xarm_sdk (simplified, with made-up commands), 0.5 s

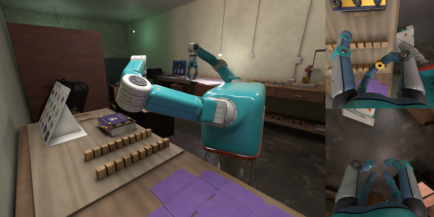R 389 -291 274, 0 -1 -100, 89 -46 0, 28, tips 0 -21 123, 21 0 123, 0 21 124, -21 0 123. L 406 292 181, -1 0 -100, 45 -89 0, 13, tips 0 13 111, 76 0 122, 0 -13 111, -84 0 118. Base. Camera -101 863 410, 53 -79 -30, -83 -55 -1
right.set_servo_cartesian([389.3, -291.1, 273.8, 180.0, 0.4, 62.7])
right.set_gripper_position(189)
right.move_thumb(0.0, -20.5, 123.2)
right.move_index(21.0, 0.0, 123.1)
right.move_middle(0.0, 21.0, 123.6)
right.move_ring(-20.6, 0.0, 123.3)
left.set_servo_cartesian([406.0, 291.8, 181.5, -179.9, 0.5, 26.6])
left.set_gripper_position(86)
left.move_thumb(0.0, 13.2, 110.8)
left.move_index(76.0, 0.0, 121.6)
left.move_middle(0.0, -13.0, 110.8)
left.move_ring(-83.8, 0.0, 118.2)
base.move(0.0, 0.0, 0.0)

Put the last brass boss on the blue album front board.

right.set_servo_cartesian([388.5, -290.9, 274.2, 180.0, 0.4, 62.7])
right.set_gripper_position(190)
right.move_thumb(0.0, -20.5, 123.4)
right.move_index(20.7, 0.0, 123.0)
right.move_middle(0.0, 20.3, 123.6)
right.move_ring(-20.8, 0.0, 123.4)
left.set_servo_cartesian([404.9, 292.2, 181.9, -180.0, 0.5, 26.6])
left.set_gripper_position(0)
left.move_thumb(0.0, 8.9, 107.9)
left.move_index(75.9, 0.0, 121.7)
left.move_middle(0.0, -5.3, 106.4)
left.move_ring(-83.4, 0.0, 118.4)
base.move(-96.6, -10.8, 8.4)
